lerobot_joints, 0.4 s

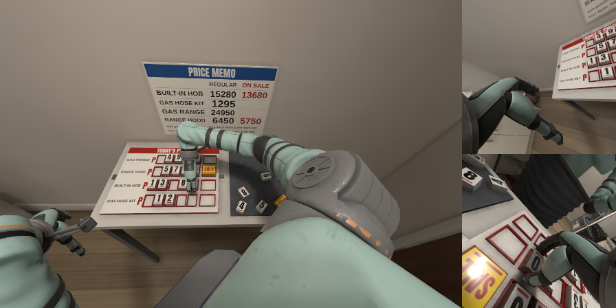R joints 39 42 -38 75 129 -119 -68, 414 -240 29, 0 0 -100, -70 71 0, 49, tips 13 9 104, 18 69 105, 3 71 106. L joints 26 -7 -21 131 57 -164 91, 396 82 218, 0 0 -100, -100 0 0, 81, tips 13 10 103, 18 -89 104, 3 -90 105. Torso joints 305. Base. Head -47 47. Camera 81 -60 631, 42 -50 -76, -73 -69 5
{"right_j1.pos": 38.8, "right_j2.pos": 41.8, "right_j3.pos": -38.2, "right_j4.pos": 74.7, "right_j5.pos": 129.3, "right_j6.pos": -118.8, "right_j7.pos": -67.9, "right_grip.pos": 60, "right_thumb_x.pos": 12.8, "right_thumb_y.pos": 8.8, "right_thumb_z.pos": 104.5, "right_index_x.pos": 18.0, "right_index_y.pos": 69.1, "right_index_z.pos": 105.1, "right_middle_x.pos": 3.2, "right_middle_y.pos": 71.1, "right_middle_z.pos": 105.5, "left_j1.pos": 25.9, "left_j2.pos": -7.5, "left_j3.pos": -20.6, "left_j4.pos": 130.6, "left_j5.pos": 56.8, "left_j6.pos": -164.5, "left_j7.pos": 91.3, "left_grip.pos": 100, "left_thumb_x.pos": 12.8, "left_thumb_y.pos": 10.3, "left_thumb_z.pos": 103.3, "left_index_x.pos": 17.8, "left_index_y.pos": -89.0, "left_index_z.pos": 104.3, "left_middle_x.pos": 3.4, "left_middle_y.pos": -89.5, "left_middle_z.pos": 105.3, "t1.pos": 305.2, "forward.pos": 0.0, "left.pos": 0.0, "turn_left.pos": 0.0, "pan.pos": -46.8, "tilt.pos": 46.6}

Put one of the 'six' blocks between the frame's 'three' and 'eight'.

{"right_j1.pos": 37.2, "right_j2.pos": 47.8, "right_j3.pos": -36.8, "right_j4.pos": 83.0, "right_j5.pos": 133.1, "right_j6.pos": -116.9, "right_j7.pos": -61.9, "right_grip.pos": 60, "right_thumb_x.pos": 12.9, "right_thumb_y.pos": 8.1, "right_thumb_z.pos": 104.5, "right_index_x.pos": 18.0, "right_index_y.pos": 69.3, "right_index_z.pos": 105.1, "right_middle_x.pos": 3.4, "right_middle_y.pos": 70.5, "right_middle_z.pos": 105.4, "left_j1.pos": 25.8, "left_j2.pos": -7.5, "left_j3.pos": -20.7, "left_j4.pos": 130.6, "left_j5.pos": 56.8, "left_j6.pos": -164.6, "left_j7.pos": 91.3, "left_grip.pos": 100, "left_thumb_x.pos": 12.8, "left_thumb_y.pos": 10.3, "left_thumb_z.pos": 103.3, "left_index_x.pos": 17.8, "left_index_y.pos": -89.0, "left_index_z.pos": 104.3, "left_middle_x.pos": 3.4, "left_middle_y.pos": -89.5, "left_middle_z.pos": 105.3, "t1.pos": 305.2, "forward.pos": 0.0, "left.pos": 0.0, "turn_left.pos": 0.0, "pan.pos": -46.7, "tilt.pos": 46.6}
